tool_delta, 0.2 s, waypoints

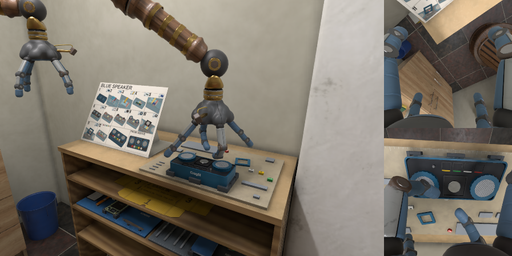R 65 291 669, 0 100 1, -31 0 95, 50, tips 0 -35 165, 146 0 158, 0 35 166, -145 0 158. L -569 111 873, 0 100 0, 95 0 -30, 195, tips 0 110 179, 110 0 179, 0 -110 179, -110 0 179. Camera 373, 0 29 96, 100 -1 0

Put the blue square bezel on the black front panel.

R455510504500500522503t500499500i500500500m500502501r500500499 L501500500500500500500
